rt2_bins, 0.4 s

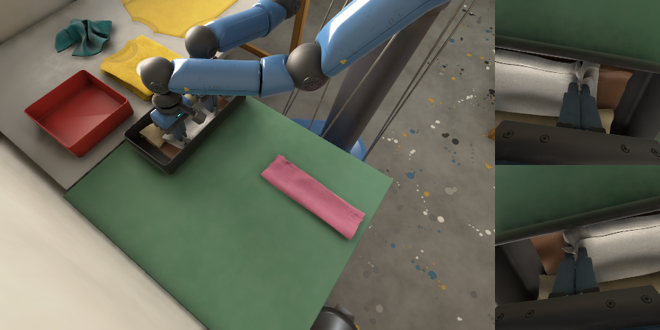R 459 -51 832, 0 -1 -100, 90 44 0, 6. L 577 10 832, 0 0 -100, 89 45 0, 5. Base. Camera 600 497 1503, -21 -42 -88, -91 42 1

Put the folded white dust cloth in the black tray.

0 128 128 125 128 128 128 240 128 128 126 128 128 128 240 128 128 128
